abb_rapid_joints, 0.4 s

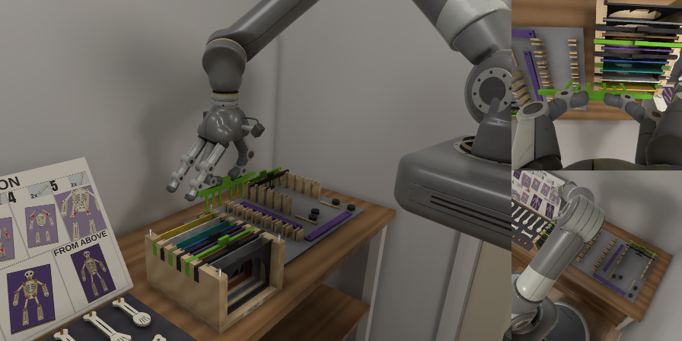R joints 14 46 50 108 -62 58 -53, 537 214 209, 0 -1 -100, -13 99 -1, 23, tips 0 -25 157, 30 126 155, 0 21 159, -30 126 155. Torso joints 884. Base. Camera -159 740 559, 70 -62 -35, -65 -76 4
MoveAbsJ [14.3,46.0,50.2,107.7,-62.4,58.4,-52.9], vmax, fine, tool0;
g_MoveTo 23.0;
Set_thumb [0.0,-25.0,156.8];
Set_index [30.3,126.3,155.2];
Set_middle [0.0,21.3,158.9];
Set_ring [-30.3,126.4,155.2];
Set_torso [883.8];
Set_base [0.0,0.0,0.0];

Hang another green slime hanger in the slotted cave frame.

MoveAbsJ [5.2,47.1,51.1,107.5,-63.8,58.4,-42.4], vmax, fine, tool0;
g_MoveTo 8.1;
Set_thumb [0.0,-21.6,155.1];
Set_index [30.3,126.5,155.0];
Set_middle [0.0,13.0,155.2];
Set_ring [-30.3,126.5,155.0];
Set_base [-0.1,0.0,0.0];
